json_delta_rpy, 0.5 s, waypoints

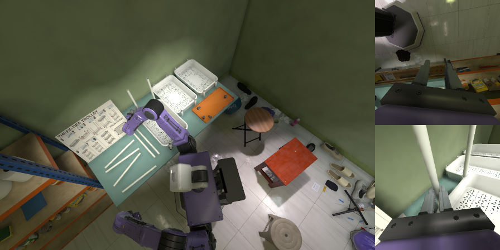R 386 -635 177, -19 -92 -33, -98 20 0, 13. L 430 101 145, 0 0 -100, 97 25 0, 38. Base. Camera 97 87 1259, -5 -43 -90, -99 16 -2

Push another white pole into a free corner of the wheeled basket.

{"right": {"position": {"x": -1.5, "y": -3.6, "z": -29.3}, "rotation": {"roll": 0.4, "pitch": 0.0, "yaw": 0.0}, "grip": 0.00}, "left": {"position": {"x": 0.4, "y": -0.6, "z": 0.0}}}
